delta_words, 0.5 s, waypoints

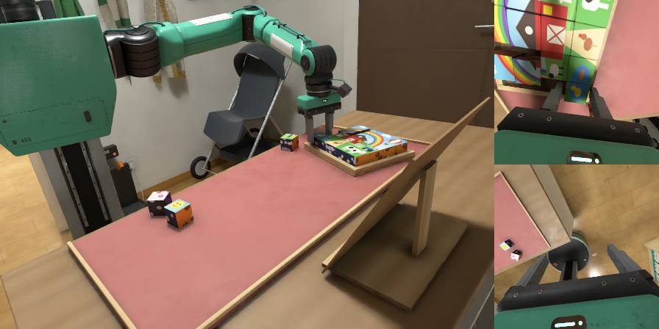R -500 55 373, 0 100 0, -89 0 -46, 110. L 171 335 898, 0 100 1, -93 0 -38, 49. Base. Camera 385, -4 41 91, 99 11 0

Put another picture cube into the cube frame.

L left 2 up 20 away 1 close 3 B500500500
